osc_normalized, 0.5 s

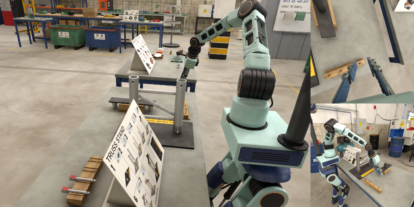R 260 -620 205, 21 -35 -91, -2 -94 35, 40. Base. Camera 322 783 671, 7 -90 -42, -99 -10 4

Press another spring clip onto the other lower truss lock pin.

[-0.275, -0.027, -0.485, -0.008, 0.001, 0.066, 0.42, 0.000, 0.000, 0.000]
